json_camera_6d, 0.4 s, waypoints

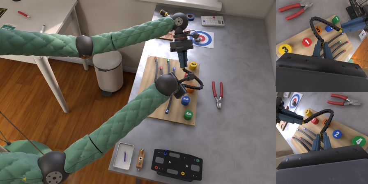R 200 -31 1036, 44 -4 90, 56 79 -24, 11. L 229 -134 1109, 15 97 19, -84 23 -49, 11. Camera 935, 1 -58 -82
{"right": {"position": [0.200, -0.031, 1.036], "rotation": [0.703, -0.608, -0.369, 0.560, 0.793, -0.238], "gripper": 0.011}, "left": {"position": [0.229, -0.134, 1.109], "rotation": [0.520, 0.090, -0.849, -0.841, 0.226, -0.491], "gripper": 0.011}}

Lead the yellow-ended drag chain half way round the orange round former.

{"right": {"position": [0.203, -0.012, 1.056], "rotation": [0.666, -0.634, -0.394, 0.575, 0.772, -0.271], "gripper": 0.000}, "left": {"position": [0.230, -0.113, 1.129], "rotation": [0.482, 0.053, -0.874, -0.854, 0.253, -0.456], "gripper": 0.000}}
